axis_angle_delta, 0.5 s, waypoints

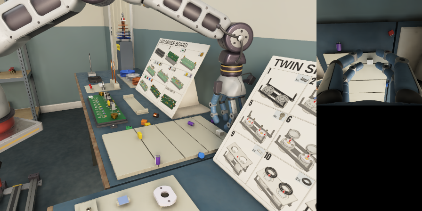R 582 -690 53, 2 -4 -100, -72 -69 1, 31, tips 18 -23 147, 18 23 147, -18 23 147, -18 -24 146. Base. Camera -45 -692 339, 87 32 -37, 35 -94 0

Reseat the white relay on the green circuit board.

position: -0.1 -0.1 -2.6; rotation: 0.05 0.02 1.00 0.7; gripper: 3.1; thumb: 0.0 0.0 0.0; index: 0.0 0.0 0.0; middle: 0.0 0.0 0.0; ring: 0.0 0.0 0.0
base: 0.0 0.0 0.0
